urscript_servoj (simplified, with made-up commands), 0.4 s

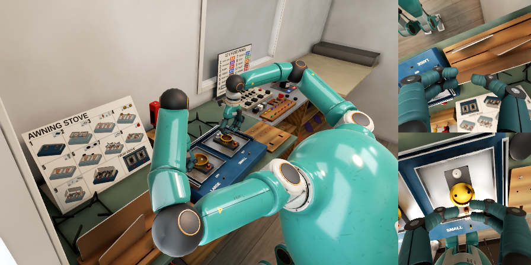R joints 136 45 -87 96 -72 88 -13, 484 -16 130, 1 -6 -100, 3 -100 6, 16, tips 0 -17 129, 12 16 130, -12 17 131. L joints 144 120 -83 125 -62 110 115, 331 391 224, 0 0 -100, 25 97 0, 20, tips 0 19 129, 12 -18 131, -12 -18 131. Torso joints 346. Base. Camera -137 725 752, 62 -56 -55, -64 -76 5
right: servoj([2.3706, 0.7882, -1.5115, 1.6794, -1.2564, 1.5335, -0.2286])
right: rq_move(222)
right: set_thumb([0.000, -0.017, 0.129])
right: set_index([0.012, 0.016, 0.130])
right: set_middle([-0.012, 0.017, 0.131])
left: servoj([2.5139, 2.0913, -1.4517, 2.1819, -1.0818, 1.9119, 2.0092])
left: rq_move(214)
left: set_thumb([0.000, 0.019, 0.129])
left: set_index([0.012, -0.018, 0.131])
left: set_middle([-0.012, -0.018, 0.131])
set_torso([0.346])
set_base([0.000, 0.000, 0.0000])

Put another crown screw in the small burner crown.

right: servoj([2.2988, 1.0654, -1.5183, 1.8026, -1.2890, 1.5211, -0.4331])
right: rq_move(221)
right: set_thumb([0.000, -0.018, 0.129])
right: set_index([0.012, 0.015, 0.131])
right: set_middle([-0.012, 0.016, 0.130])
left: servoj([2.5116, 2.0919, -1.4547, 2.1833, -1.0843, 1.9092, 2.0081])
left: set_index([0.012, -0.019, 0.131])
left: set_middle([-0.012, -0.019, 0.131])
set_torso([0.347])
set_base([0.000, 0.000, 0.0001])
